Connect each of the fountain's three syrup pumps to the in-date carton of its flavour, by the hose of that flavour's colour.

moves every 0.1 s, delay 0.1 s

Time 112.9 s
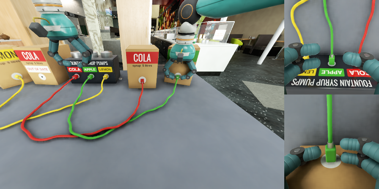C532 R543545354505599510407500537027t500477629i512520630m488522630e590473295 L442527337500600510400500505031t500524630i512477631m488477631e388450283 E500532

R499490498t500499500i500503500
R498475495m500499500
R498461492
R497455490m500498500
R497453489
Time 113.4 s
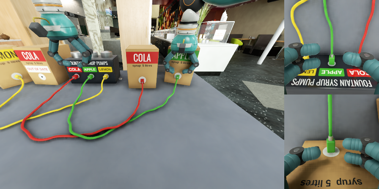C532 R543535352504599511407500537031t500476629i512523630m488525630e593468295 L442527337500600510400500505031t500524630i512477631m488477631e388450283 E500532

R497453488m500499501e505474498
R497456489
R497460490t500499500i500501500m500501500
R498469492t500496500i500504500m500504500
R499478495
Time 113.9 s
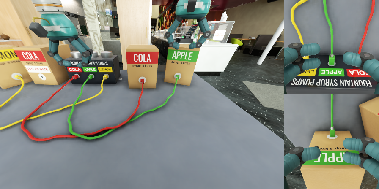C532 R540509346504599511407500537032t500475629i512524630m488524631e595455293 L441527337500600510400500505031t500524630i512477631m488477631e388450283 E500532

R499488498
R499496499m500501500
hold
hold
hold
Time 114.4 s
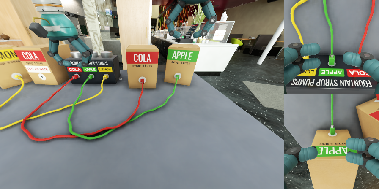C532 R540504345504599510407500537039t500472629i512527630m488527631e595453293 L442527337500600510400500505031t500524630i512477631m488477631e388450283 E500532

hold
hold
hold
hold
hold
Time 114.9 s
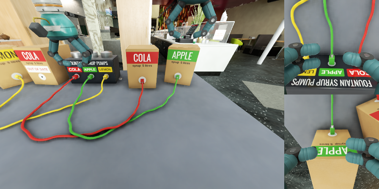C532 R540504345504599510407500537039t500472629i512527630m488527631e595453293 L442527337500600510400500505031t500524630i512477631m488477631e388450283 E500532

done
